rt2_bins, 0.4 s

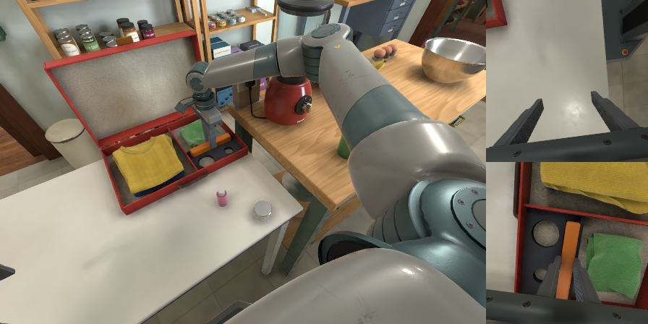R 680 -268 42, 0 0 -100, 100 1 0, 25. L 425 295 142, 0 0 -100, -100 -1 0, 100. Base. Camera 121 -42 622, 54 -36 -76, -55 -83 0

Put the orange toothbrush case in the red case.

0 128 128 125 128 128 128 216 128 128 128 128 128 128 56 128 128 128
